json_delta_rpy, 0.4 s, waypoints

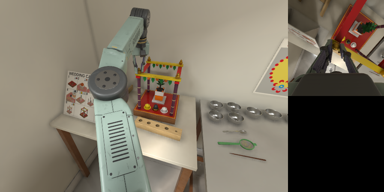R 858 248 1093, 17 11 -98, 50 -87 -1, 21. Base. Head 17 34. Camera 240 26 1361, 79 25 -57, 30 -95 0

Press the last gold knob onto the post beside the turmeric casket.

{"arm": {"position": {"x": 1.0, "y": 0.5, "z": -1.0}, "grip": 0.33}, "base": {"forward": 0.2, "left": 0.0, "turn_left": 0.0}}
